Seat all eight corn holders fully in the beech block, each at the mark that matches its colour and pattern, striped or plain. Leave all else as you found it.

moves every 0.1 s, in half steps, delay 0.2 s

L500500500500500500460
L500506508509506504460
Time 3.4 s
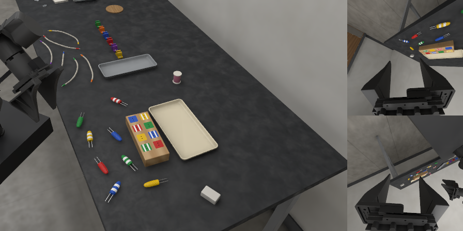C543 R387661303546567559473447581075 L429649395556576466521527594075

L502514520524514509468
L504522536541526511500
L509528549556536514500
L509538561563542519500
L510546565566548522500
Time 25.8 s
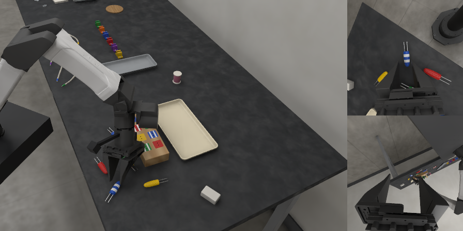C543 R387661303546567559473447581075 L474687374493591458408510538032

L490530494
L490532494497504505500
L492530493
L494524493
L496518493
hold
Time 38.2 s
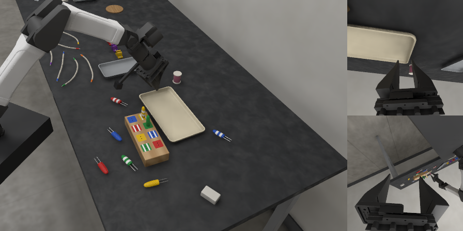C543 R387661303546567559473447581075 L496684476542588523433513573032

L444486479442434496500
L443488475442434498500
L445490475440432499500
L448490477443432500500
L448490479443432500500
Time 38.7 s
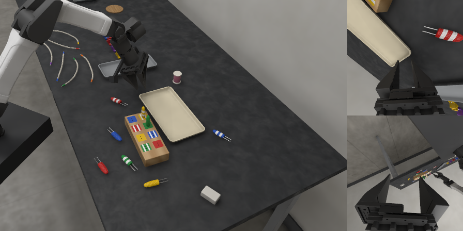C543 R387661303546567559473447581075 L482683471538593500408538510032

L451490480443432502500
L451492480444432504500
L453494482444434506500
L453496482444434506500
L458498485446436506500
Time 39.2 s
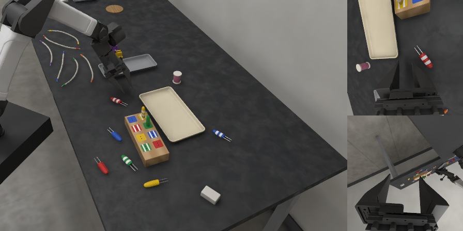C543 R387661303546567559473447581075 L473684467541590482418528451032

L462502486452444504500
L471504488460456505500
L477514489470472504500
L484522491480482504500
L490520494488490503500
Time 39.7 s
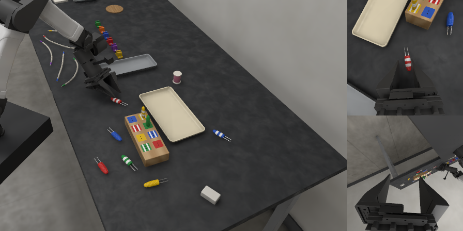C543 R387661303546567559473447581075 L464687464547582468447497415032

hold
hold
L495518497494500501500
L498524498496502501500
L499524504498502498500
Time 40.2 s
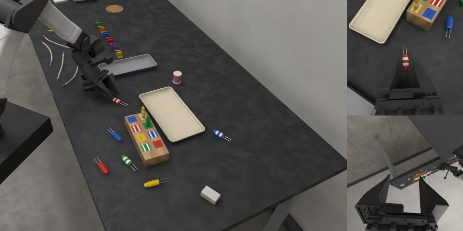C543 R387661303546567559473447581075 L464688463548581467452493413032

L504516509
L506508511
L506504511
hold
hold
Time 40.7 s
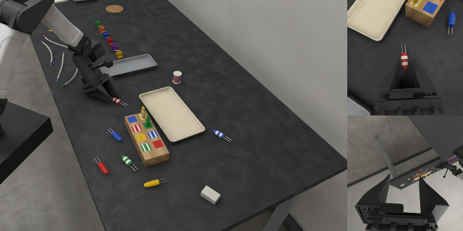C543 R387661303546567559473447581075 L463692463547581465451491413032

hold
L503504503502500498494
hold
L501504504500500498494
hold
L500504500498500498494
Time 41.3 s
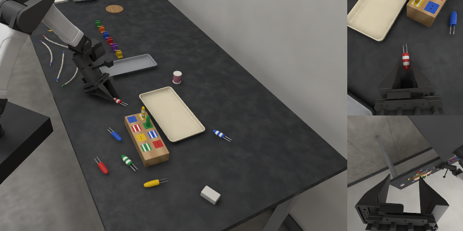C543 R387661303546567559473447581075 L464692464547581466451493413026

hold
L500504500498500498494
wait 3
L506476501502502498500
L512448499507504496500
L522430497516510497500
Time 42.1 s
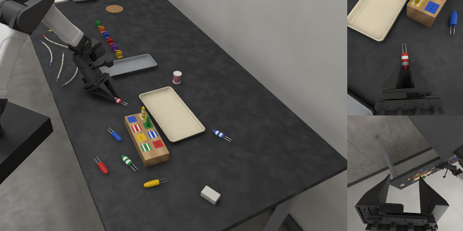C543 R387661303546567559473447581075 L464691463547581466450492414017

L540428493525518494500
L567436489541530491500
L588452483553538490500
L603474474559544491500
L612492468562546493500
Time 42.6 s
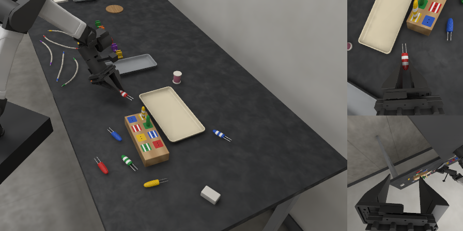C543 R387661303546567559473447581075 L471682461544586473439507421017

L618492468563546490500
L625488471564546486500
L629490470564546486500
L630496466564544486500
L631502461564540484500
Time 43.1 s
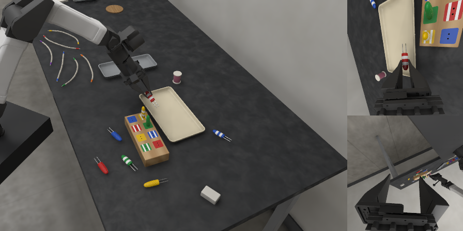C543 R387661303546567559473447581075 L496679454545589501418542460017

L632502459561538481500
L634502457561536479500
L638502458560534477500
L635508454557530477500
L631514455552526476500
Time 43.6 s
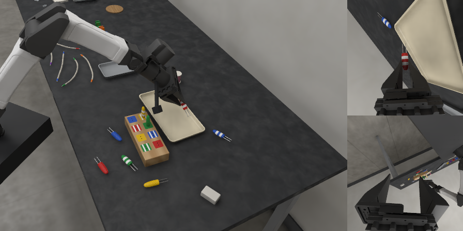C543 R387661303546567559473447581075 L528679445562573529422560518017

L610520458542520479500
L587524467533516483500
L560518477522510487500
L540508487512504491500
L525498494507502492500
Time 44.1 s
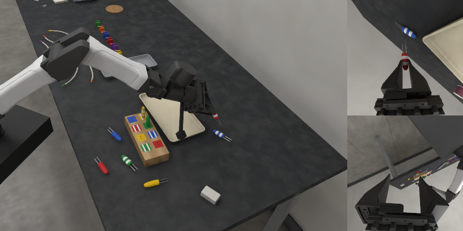C543 R387661303546567559473447581075 L550682438576553538435559547017

L518494498
L511498495503500495500
L508506498
hold
L502516498
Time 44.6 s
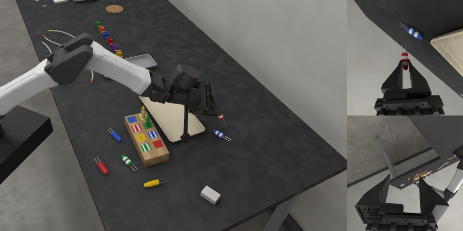C543 R387661303546567559473447581075 L555679437579547539438561550017

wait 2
L497528507500500502500
L491542514501498504500
L490550508499498504500
L490552508
L492550508
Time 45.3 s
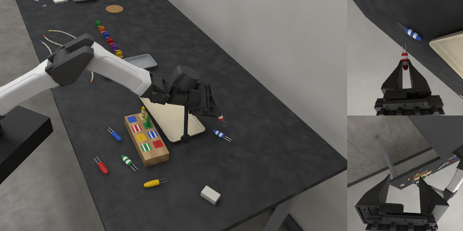C543 R387661303546567559473447581075 L554681439578548540438561549017

L492548508498500502500
L489544506
L491538506
L493534506
hold
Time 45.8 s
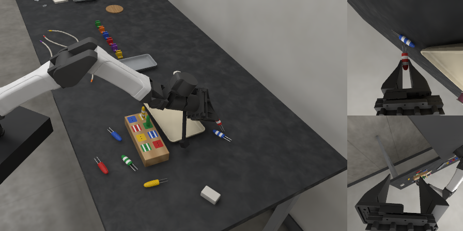C543 R387661303546567559473447581075 L554686439579548539438561549017

hold
hold
L497496495500498500500
L498476482501498496500
L494472483
L491470477502498498500
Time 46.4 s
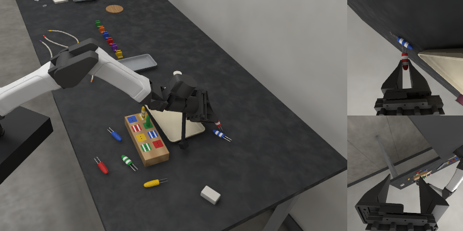C543 R387661303546567559473447581075 L553688438578548539438561549017

L487470470504498499500
L484470463504498499500
L483472459502496502500
L479472460502496502500
L473476463503496503500
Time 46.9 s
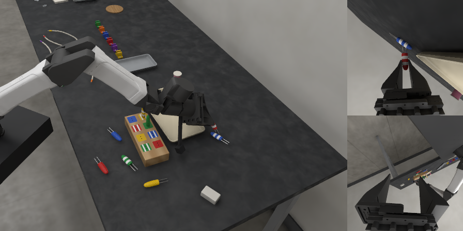C543 R387661303546567559473447581075 L549687433576549542436559549017

L470482466503494505500
L474484467503494503500
L476484466503496503500
L479484470
L485482477502498502500
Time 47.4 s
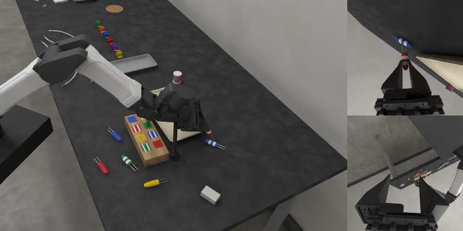C543 R387661303546567559473447581075 L544686425573551546431555548017

L491482486
hold
L497482495
hold
L499484494
L500492492500498500500
